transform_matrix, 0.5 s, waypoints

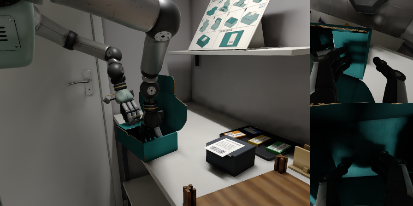R 485 24 800, 1 1 -100, -5 100 1, 49, tips 0 -34 145, 23 33 146, 0 33 147, -23 33 147. L 450 173 870, 10 -25 -96, -5 97 -26, 58, tips 0 39 145, 23 -43 147, 0 -37 146, -23 -37 146. Base. Camera 113 -671 1186, 47 84 -26, 86 -50 -6
right matrix: -0.999 -0.052 0.007 0.485 -0.052 0.999 0.008 0.024 -0.007 0.008 -1.000 0.800; gripper: 0.049; thumb: 0.000 -0.034 0.145; index: 0.023 0.033 0.146; middle: 0.000 0.033 0.147; ring: -0.023 0.033 0.147
left matrix: -0.994 -0.047 0.100 0.450 -0.071 0.966 -0.250 0.173 -0.084 -0.255 -0.963 0.870; gripper: 0.058; thumb: 0.000 0.039 0.145; index: 0.023 -0.043 0.147; middle: 0.000 -0.037 0.146; ring: -0.023 -0.037 0.146
base: 0.000 0.000 0.000

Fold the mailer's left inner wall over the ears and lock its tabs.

right matrix: -0.999 -0.054 0.006 0.484 -0.054 0.998 0.033 0.021 -0.008 0.033 -0.999 0.786; gripper: 0.056; thumb: 0.000 -0.041 0.147; index: 0.023 0.039 0.147
left matrix: -0.994 -0.045 0.100 0.452 -0.065 0.975 -0.212 0.168 -0.088 -0.217 -0.972 0.862; gripper: 0.051; thumb: 0.000 0.033 0.145; index: 0.023 -0.040 0.147; middle: 0.000 -0.032 0.146; ring: -0.023 -0.032 0.146
